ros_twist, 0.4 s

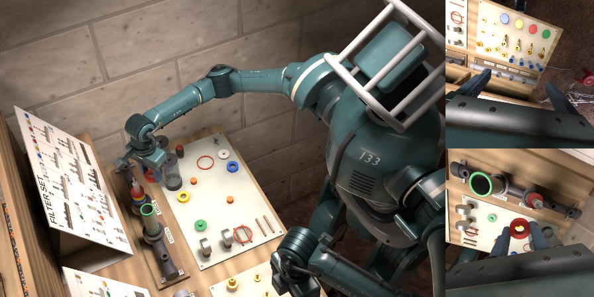R 500 -391 214, 0 0 -100, 47 -88 0, 39. L 406 199 413, 0 0 -100, 0 100 0, 110. Base. Camera 721 586 1530, -27 -57 -78, -88 48 -5

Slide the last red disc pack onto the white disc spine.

right_twist: {linear: {x: 0.103, y: -0.063, z: 0.026}, angular: {x: 0.02, y: 0.00, z: -0.27}}
right_gripper: {position: 0.036}
left_twist: {linear: {x: 0.000, y: 0.000, z: 0.000}, angular: {x: 0.00, y: 0.00, z: 0.00}}
left_gripper: {position: 0.110}
cmd_vel: {linear: {x: 0.000, y: 0.000}, angular: {z: 0.000}}
